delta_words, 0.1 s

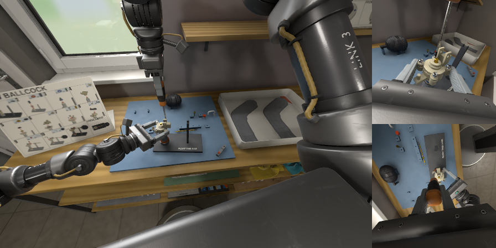R -90 247 370, 1 100 0, 9 0 -100, 28. L -112 432 347, 70 22 68, 70 0 -72, 72. Base. Head -16 50. Camera 1398, 0 76 65, 100 0 0

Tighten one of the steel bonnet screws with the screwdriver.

R left 1 down 2 cw 27 close 28 L left 1 down 2 tipaway 0 close 10 B500500500
